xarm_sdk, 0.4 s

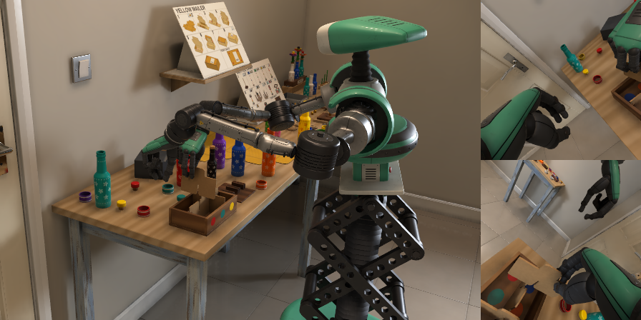R 534 166 164, 11 8 -99, 20 98 10, 0, tips 14 41 124, 24 52 125, 6 53 125, -10 43 56, -22 42 51. L 552 379 242, 1 0 -100, -93 36 -1, 13, tips 15 -33 124, 24 -61 125, 6 -61 125, -10 -40 66, -21 -40 59. Base. Camera 97 1654 822, 17 -92 -36, -98 -20 5
right.set_servo_cartesian([533.5, 166.0, 164.0, 174.4, 5.1, 168.1])
right.set_gripper_position(0)
right.move_thumb(14.1, 41.1, 123.7)
right.move_index(24.0, 52.1, 124.8)
right.move_middle(6.2, 53.1, 125.0)
right.move_ring(-10.4, 43.1, 55.6)
right.move_little(-21.8, 41.8, 50.6)
left.set_servo_cartesian([552.2, 379.2, 241.9, -179.6, 0.0, -111.3])
left.set_gripper_position(113)
left.move_thumb(14.8, -33.3, 124.5)
left.move_index(23.6, -61.1, 125.4)
left.move_middle(6.1, -60.9, 125.2)
left.move_ring(-9.7, -40.1, 66.1)
left.move_little(-21.1, -39.6, 59.3)
base.move(0.0, 0.0, 0.0)

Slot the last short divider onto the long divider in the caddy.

right.set_servo_cartesian([530.1, 164.0, 153.6, 172.8, 6.2, 162.5])
right.move_thumb(18.6, 76.4, 104.6)
right.move_index(18.6, 33.4, 115.0)
right.move_middle(4.6, 33.6, 112.9)
right.move_ring(-10.2, 42.6, 55.7)
right.move_little(-21.4, 41.8, 50.6)
left.set_servo_cartesian([552.2, 379.2, 241.8, -179.6, 0.0, -111.3])
left.move_thumb(14.8, -32.6, 124.3)
left.move_middle(6.1, -61.1, 125.3)
left.move_ring(-9.7, -40.1, 65.8)
left.move_little(-21.3, -39.6, 59.1)
base.move(0.1, -0.1, 0.0)
